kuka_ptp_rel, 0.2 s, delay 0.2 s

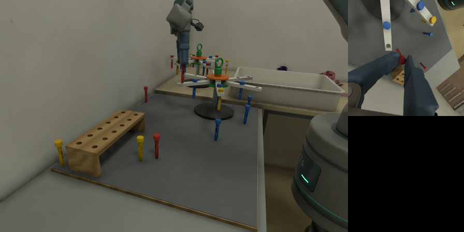R joints 23 36 74 13 82 -47, 595 -177 257, -10 29 -95, -33 89 31, 17. Torso joints 142. Base. Camera 485 648 409, 15 -90 -41, -98 -18 3

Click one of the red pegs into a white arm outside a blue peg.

PTP_REL {A1 0.30, A2 0.60, A3 -0.58, A4 -0.04, A5 -0.07, A6 0.45}
GRIP(8.5)
